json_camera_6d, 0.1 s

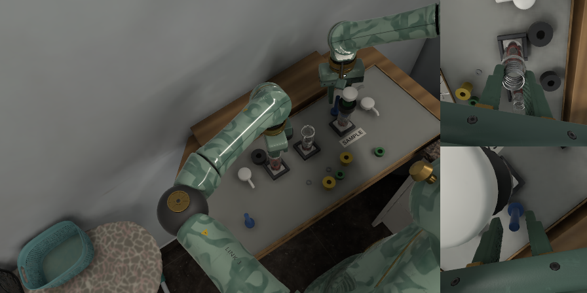R 344 -142 1006, 19 60 78, -98 10 16, 31. L 142 4 911, 18 45 87, -18 -86 48, 26. Base. Camera 978, -19 -45 -87
{"right": {"position": [0.344, -0.142, 1.006], "rotation": [-0.021, 0.793, -0.608, -0.982, 0.096, 0.160], "gripper": 0.031}, "left": {"position": [0.142, 0.004, 0.911], "rotation": [-0.968, 0.239, 0.070, -0.177, -0.858, 0.482], "gripper": 0.026}, "base": [0.000, 0.000, 0.000]}

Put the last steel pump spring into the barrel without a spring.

{"right": {"position": [0.345, -0.138, 1.014], "rotation": [-0.021, 0.795, -0.607, -0.983, 0.096, 0.159], "gripper": 0.031}, "left": {"position": [0.143, 0.008, 0.918], "rotation": [-0.968, 0.240, 0.071, -0.177, -0.858, 0.482], "gripper": 0.022}, "base": [0.000, 0.000, 0.000]}
